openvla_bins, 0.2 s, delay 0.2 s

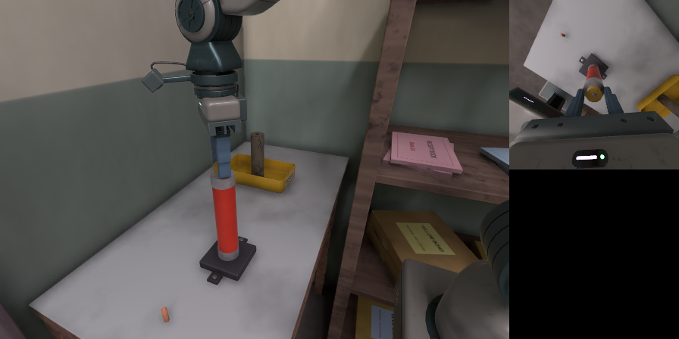R -58 -9 453, 1 88 47, -32 -44 84, 38. Camera 424, -1 -89 -46

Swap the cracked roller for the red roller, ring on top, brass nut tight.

128 128 128 126 47 86 87
